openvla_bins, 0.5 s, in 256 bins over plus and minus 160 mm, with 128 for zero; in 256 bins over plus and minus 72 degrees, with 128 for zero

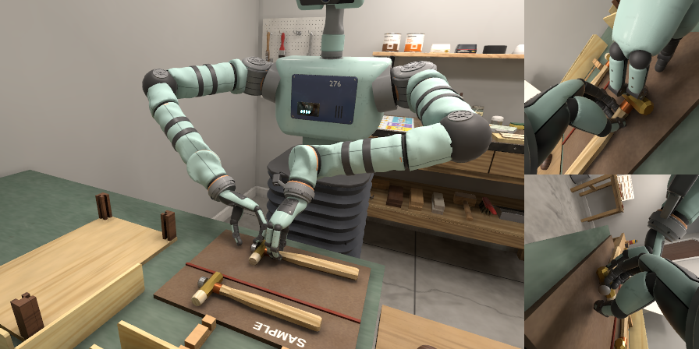R -30 143 677, 6 98 -19, 94 -12 -32, 29, tips 13 18 104, 20 59 105, 5 59 103. L 35 161 647, -4 97 24, 51 -19 84, 10, tips 15 -30 104, 19 -53 105, 5 -51 105. Base. Camera 1260, 3 -94 -35

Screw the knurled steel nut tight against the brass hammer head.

126 131 123 158 134 117 101 128 128 128 128 130 129 128 130 130 127 129 125 128 128 128 0 128 128 128 128 128 128 128 128 128 128 128 128
